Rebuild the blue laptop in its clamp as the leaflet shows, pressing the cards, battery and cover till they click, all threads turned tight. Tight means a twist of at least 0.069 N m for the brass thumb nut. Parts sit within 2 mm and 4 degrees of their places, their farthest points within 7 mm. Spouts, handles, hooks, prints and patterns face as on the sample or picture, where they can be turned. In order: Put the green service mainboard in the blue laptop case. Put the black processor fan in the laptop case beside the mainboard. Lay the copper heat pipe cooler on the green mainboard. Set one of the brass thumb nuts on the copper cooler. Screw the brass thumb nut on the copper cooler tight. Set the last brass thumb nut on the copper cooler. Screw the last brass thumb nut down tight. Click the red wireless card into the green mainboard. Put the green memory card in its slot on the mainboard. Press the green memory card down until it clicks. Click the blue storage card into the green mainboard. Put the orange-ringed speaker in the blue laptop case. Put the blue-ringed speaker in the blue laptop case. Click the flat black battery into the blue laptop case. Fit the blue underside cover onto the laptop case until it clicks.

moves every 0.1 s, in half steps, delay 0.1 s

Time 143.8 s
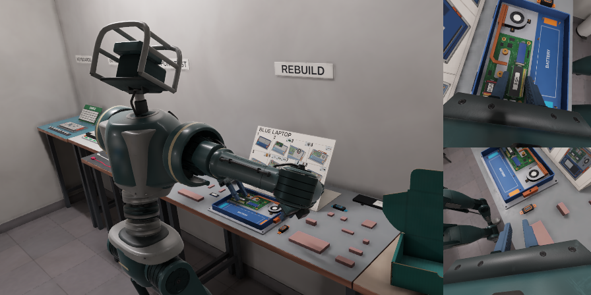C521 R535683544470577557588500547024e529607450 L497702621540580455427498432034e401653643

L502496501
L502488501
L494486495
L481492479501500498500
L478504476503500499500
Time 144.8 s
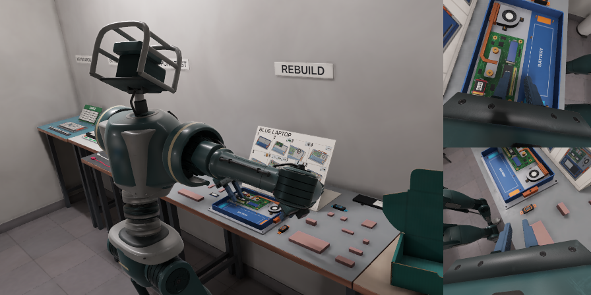C521 R535683544470577557588499547024e529606450 L494701617540580456427499432031e397653643

L485550495500502513500
hold
L488536496498500508500
L496510498497500501500
L502486501498500499500
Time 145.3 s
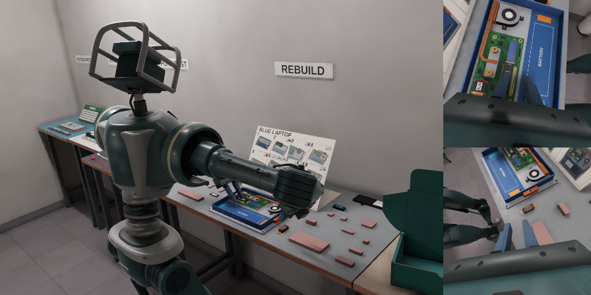C521 R534683543470577557588499547024e529607450 L494702617540581456427500432031e398653644

L503462499
L503456499
L501476498
hold
L500500500
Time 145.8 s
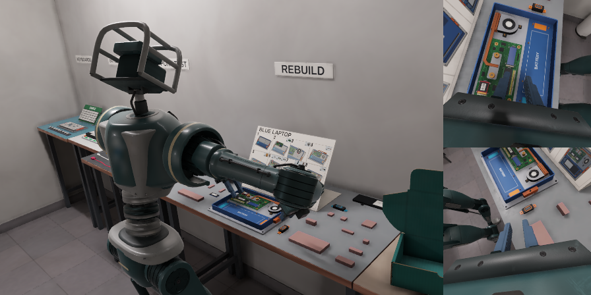C521 R535683544470577557588500547024e529607450 L494695617541580456427500432031e397651645

hold
L494494508
L484480519
L464476540
L441486565
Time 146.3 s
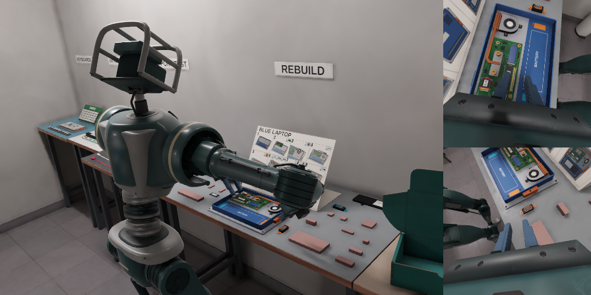C521 R535683544470577557588500547024e529606450 L492692620541580456427500432031e396650646

L426496582498498499500
L422500586
L424510585
L429526581
L445542562
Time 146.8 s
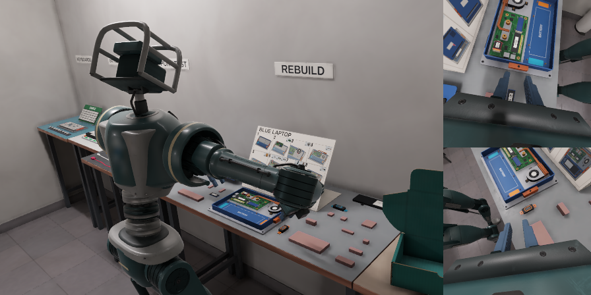C521 R535683544470577557588500547024e529606450 L475692639541579456427500431031e379643650

L471554532
L491544509
L499524502
L500506500
hold
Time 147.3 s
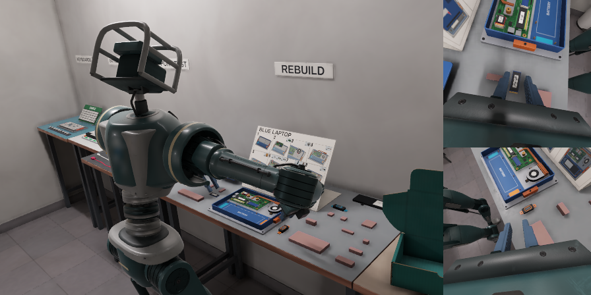C521 R535683544470577557588500547024e529606450 L467702648541579455427499431031e375643648

hold
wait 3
L500510500500498500500
L500520500
L501524498
L500520500
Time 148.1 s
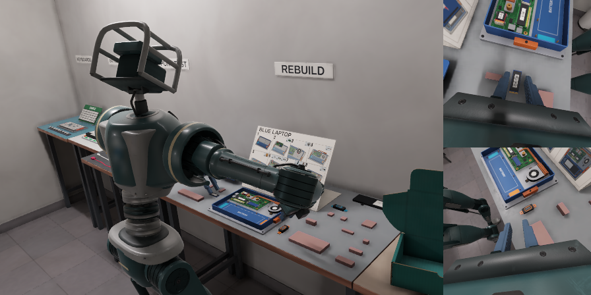C521 R535683544470577557588500547024e529607450 L467704648542579456428499431031e375644648

L498514499
L498510499
hold
hold
L500502500499500502478
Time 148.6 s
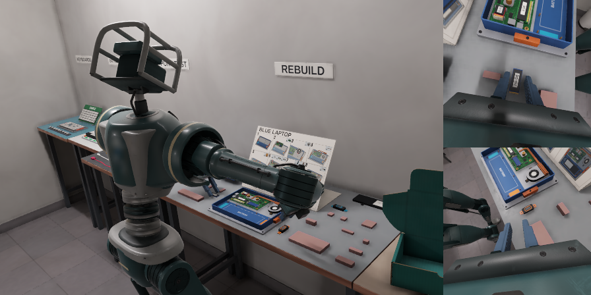C521 R535683544470577557588500547024e529607450 L467707648542579456428499431031e376645647

hold
hold
L499502497500500500500
hold
hold
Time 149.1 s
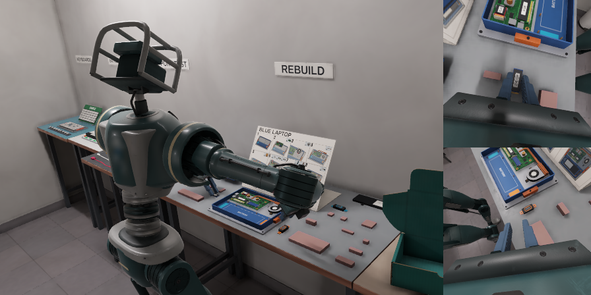C521 R535683544470577557588500547024e529607450 L467707648541580456428499431019e376645647

L501478498
L503452495
L519424485
L537420467
L562444446
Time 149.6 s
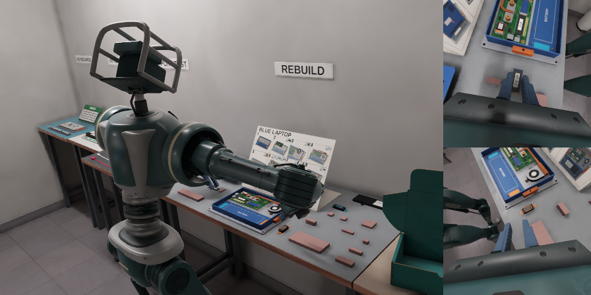C521 R535683544470577557588500547024e529607450 L469696645541580456428499431019e375642649

L580476428
L586494420
L586498420
L586500420
L588502421
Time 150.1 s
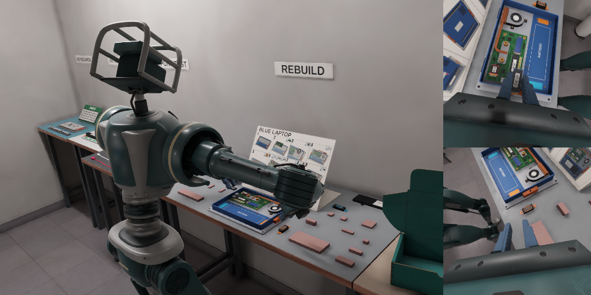C521 R535683544470577556588500547024e529607450 L490691626541580456428499431019e391647649

L586512422e585530468
L578522427
L551536452
L524544478501500498500
L506534496
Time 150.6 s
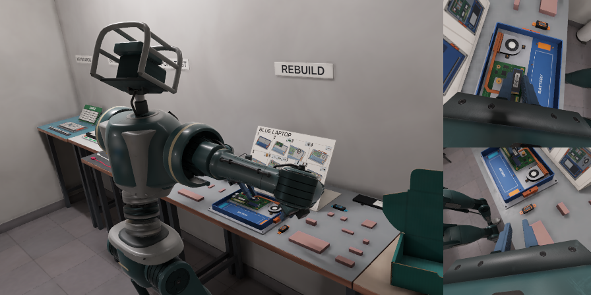C521 R535683544470577557588500547024e529607449 L509697609541580456428499431019e411653641

hold
L500500500
hold
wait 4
L500504500
L500510500502498501500
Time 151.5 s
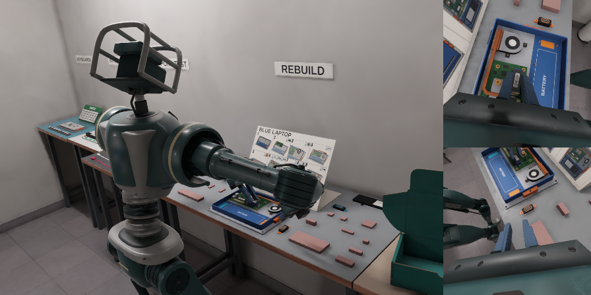C521 R535683544470577557588500547024e529607450 L509700609542580456428499431019e412655640

L498512499
L497512501
L496520500501500503500
L493528501502500505500
L490540502505500509500
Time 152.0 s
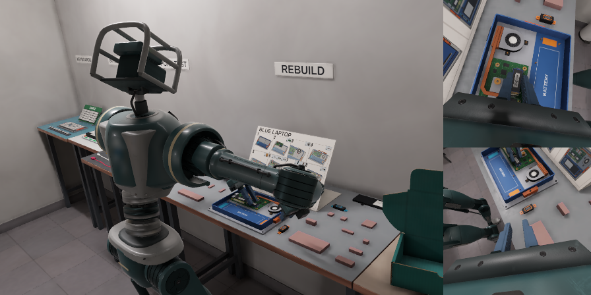C521 R535683544470577557588500547024e529607450 L509702609542580457429499430019e412655639

L487552500506502510500
L486554502
L486548502
L493528501502500505500
L497508501499500502500
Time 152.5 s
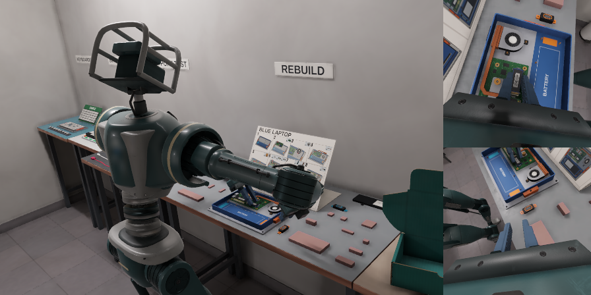C521 R534683543470577557588499547024e529607450 L509702609542580457428500430019e412655639

L499504502
hold
hold
hold
L499504502500500500510
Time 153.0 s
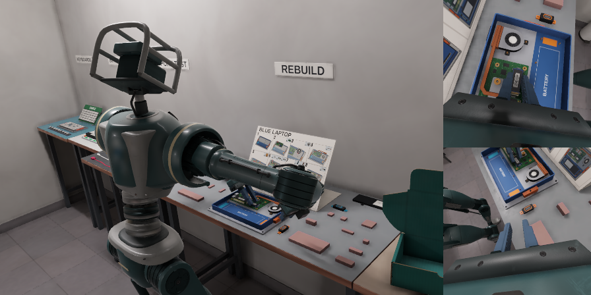C521 R535683544470577557588500547024e529607449 L509702609541580457428499430019e412655639

L499504502500500500504
L500500500
L501492498
L501484498
L500472500
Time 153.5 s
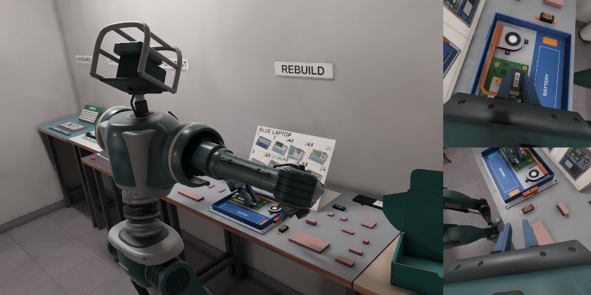C521 R535683544470577557588500547024e529607450 L509702609541580457428499430023e412655639

L500464500
L500474500
hold
L500500500
L500500500
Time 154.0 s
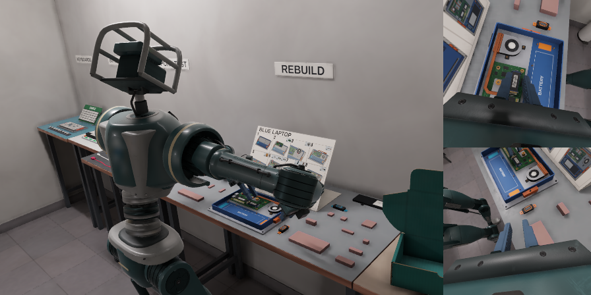C521 R535683544470577557588500547024e529607450 L509696609541580457428499430023e412653641

R500502504500498500528 L500496500
R499516520498492499500 L499476502500498500500
R497534541496484498500 L491452505500496500500
R496556567496474498500 L461442516500494500500
R496568585496468498500e541588596 L428446529498490499500
R495562578495472497500 L404468540496488498500
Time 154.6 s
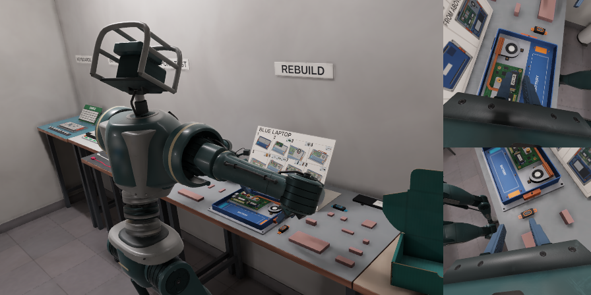C521 R534690552464578551582500557052e534617458 L506688610543580458430500428023e409651644

R497544556497480496500 L394490543496488498500e378486516
R497524528499490497500 L388500545498488499500
R500508509 L388500545498488499500
L388500545499486497500
L387502547499486497500
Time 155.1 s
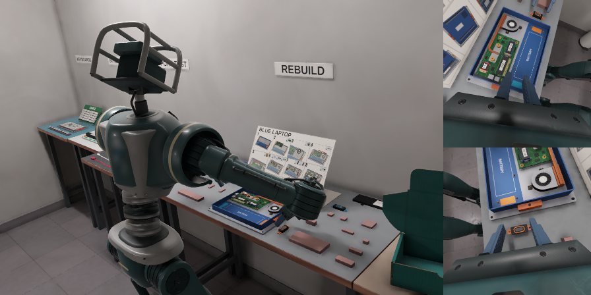C521 R533700565458580543572501569052e539629473 L478683622549579462439500421023e377644649

L390500546498488499500
L393500545498490499500
L412500537498492499500
L435500528
L465502516
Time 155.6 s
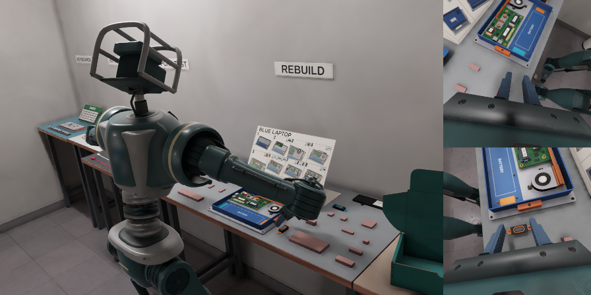C521 R533700565458580544572500569052e539629473 L450683633554577467448500415023e349620646

hold
hold
hold
hold
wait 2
R498512499500498500500
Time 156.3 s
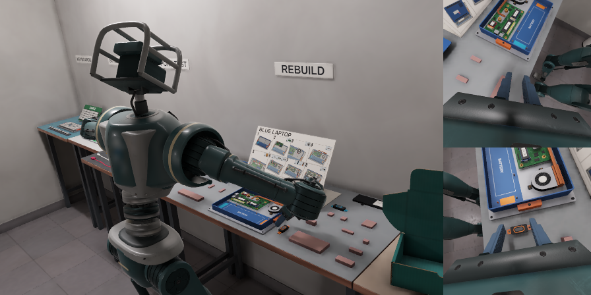C521 R534700565458580544572500569052e539629473 L446683635554577467448500415023e346615646

R499522497
R498524499500498500500
R500518500
R500512500
R500508500
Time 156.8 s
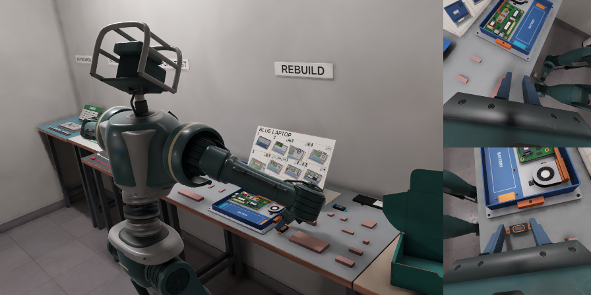C521 R533704564457580543572501570052e538631474 L446683635554577467448500415023e346615646

hold
hold
hold
R500500500500500500481
hold
hold
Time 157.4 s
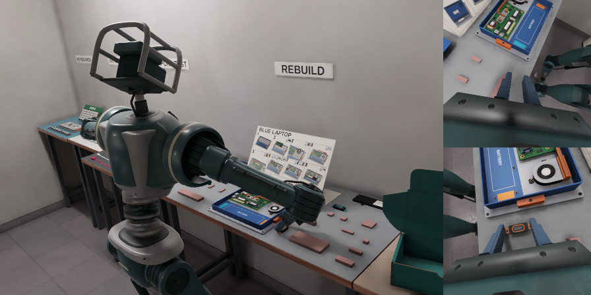C521 R533705564457580543571500570050e538631475 L446683635554577467448500415023e346615646

hold
hold
hold
hold
R500500500500500500490
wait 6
R500478500
R496452503
R479432514
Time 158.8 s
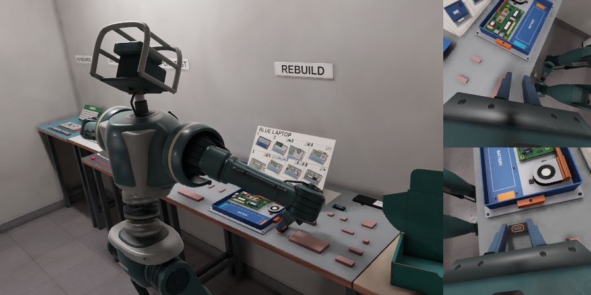C521 R533705564457580543571501570039e538631474 L446683635554577467448500415023e346615646

R459430529
R436456544500502500500
R425492552
R442524540
R471538523
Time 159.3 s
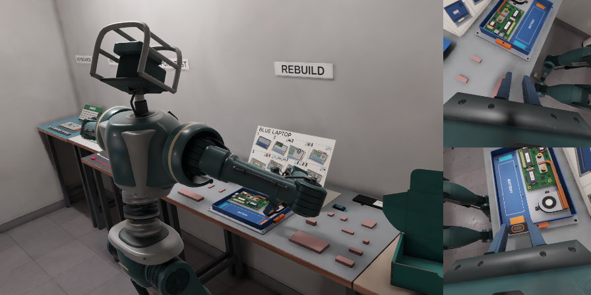C521 R521692573458580543572500569039e540629477 L446683635554577467448500415023e346615646

R490530506
hold
hold
R500500500
hold
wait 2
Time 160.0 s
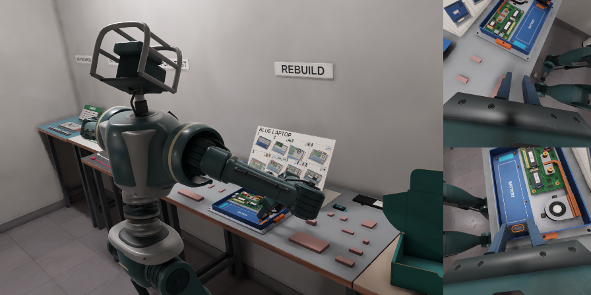C521 R517697576458580544572500569039e540633480 L446683635554577467448500415023e346615646

hold
R502510501
R501520503
R499522502501500503500
R500516500
R500510500500500500500
R500508500
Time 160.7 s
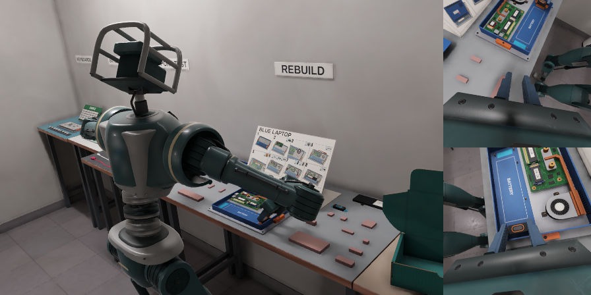C521 R517701576457579544572501569039e539634481 L446683635554577467448500415023e346615646

R501514498
R499520497498500499500 L500500500
R499516497496500498500
hold
R501508498498500499500
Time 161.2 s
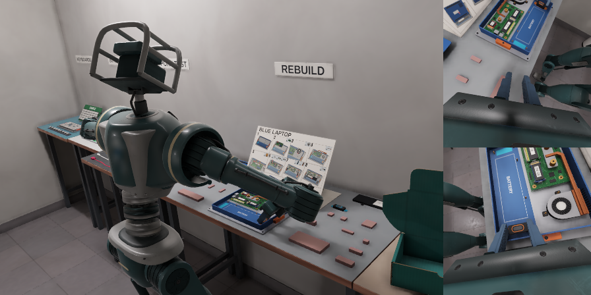C521 R517703576458579544572500569039e539635481 L446683635554577467448500415023e346614646

R501504498
R501502498
hold
R501502498500500500500
hold
hold
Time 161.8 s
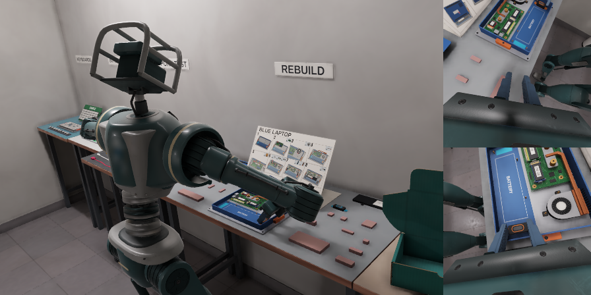C521 R517703576458579544572500569039e539635481 L446683635554577467448500415023e346614646

R501502498498500499510
R501502498498500499504
R501498503500500500500
R499494502
R499486502
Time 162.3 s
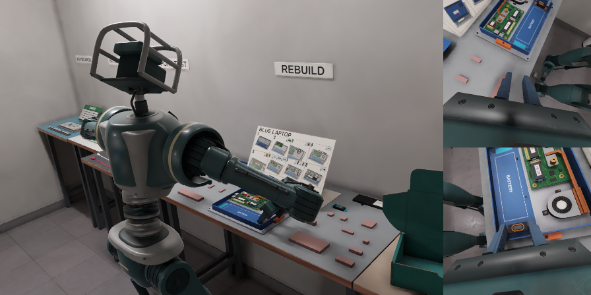C521 R517703576458580543572501569043e539635481 L446683635554577467448500415023e346614646

R500472500
R500462500
R500472500
hold
hold
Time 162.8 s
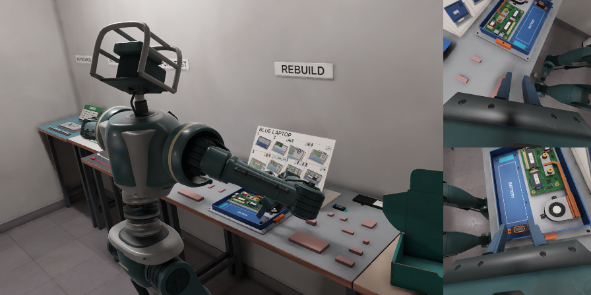C521 R517697576458579544572500569043e540633480 L446683635554577467448500415023e346614646

hold
R514480503502506501514
R535460506502518501500e507472486
R581464513504540502500
R619482517504562504500
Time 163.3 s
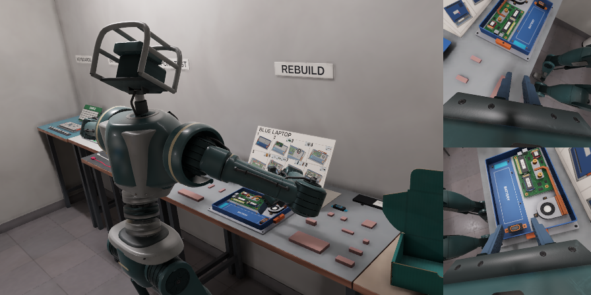C521 R523691577462579548578500562057e540630479 L446683635554577467448500415023e346614646

R640494518507576504500
R645498518508582502500
R641500516508582502500
R640500516509582500500
R640498520510582498500
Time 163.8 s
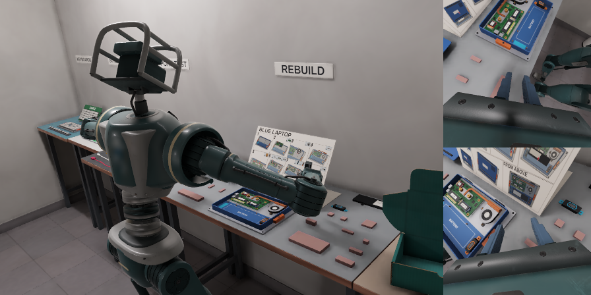C521 R560690581502575567600500497057e540627475 L446683635554577467448500415023e346614646

R639502526508582497500
R632512541507580495500
R617524551507574495500
R573544538504554496500
R531554518502530496500
